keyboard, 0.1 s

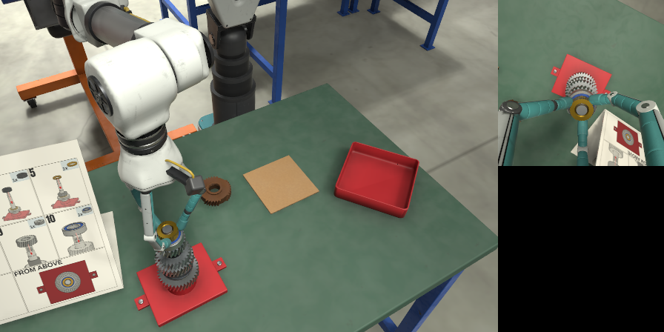R -135 577 379, 0 100 0, -92 0 -40, 27, tips 0 -19 199, 19 8 199, -15 12 199. Base. Camera 765, 0 75 67, 100 1 0

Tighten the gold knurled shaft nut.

> e4 x15
